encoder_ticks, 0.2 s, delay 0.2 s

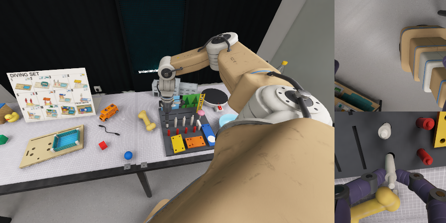R joints 96 56 -117 92 -66 2 -4, 381 -429 840, 0 0 -100, -63 77 0, 6, tips 0 -11 144, 0 12 145. L joints 144 32 -134 87 -84 43 -141, 404 355 1135, 0 0 -100, 0 -100 0, 126, tips 0 75 146, 0 -74 147. Torso joints 510. Base. Head -50 45. Camera 73 -63 1382, 45 -54 -71, -77 -64 0
3136,2685,718,3093,1292,2066,2005,6,0,-11,144,0,12,145,3691,2409,518,3034,1095,2542,449,126,0,75,146,0,-74,147,510,0,0,2048,1480,2559

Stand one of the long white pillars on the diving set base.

3205,2700,721,3033,1220,2122,1908,0,0,18,126,0,-31,113,3690,2409,518,3033,1095,2542,449,126,0,75,146,0,-74,147,510,0,0,2048,1482,2558
